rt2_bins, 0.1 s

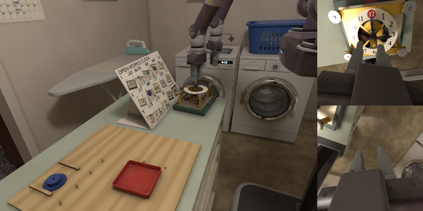R 454 -280 182, 0 0 -100, 59 -81 0, 29. L 489 -60 161, 1 0 -100, -35 -94 0, 28. Base. Camera 207 851 478, 44 -78 -44, -89 -46 -6

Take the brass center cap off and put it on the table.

0 128 128 128 128 128 128 175 128 127 128 128 128 126 178 128 128 128
